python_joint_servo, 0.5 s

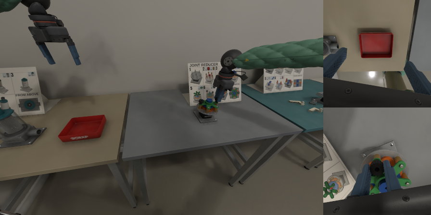R joints 124 43 -121 108 -69 77 136, 736 -202 132, 0 0 -100, -98 -18 0, 25. L joints 2 115 19 112 121 -98 35, 554 523 342, 0 1 -100, 11 -99 -1, 110. Torso joints 555. Base. Camera 146 18 451, 80 15 -58, 19 -98 0
right.servo_j([2.163, 0.756, -2.107, 1.892, -1.206, 1.348, 2.369])
right.gripper.move(0.025)
left.servo_j([0.033, 2.009, 0.332, 1.963, 2.110, -1.708, 0.608])
left.gripper.move(0.110)
torso.move(0.555)
base.move(0.000, 0.000, 0.000)

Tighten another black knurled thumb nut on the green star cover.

right.servo_j([2.163, 0.755, -2.106, 1.891, -1.205, 1.349, 2.369])
right.gripper.move(0.035)
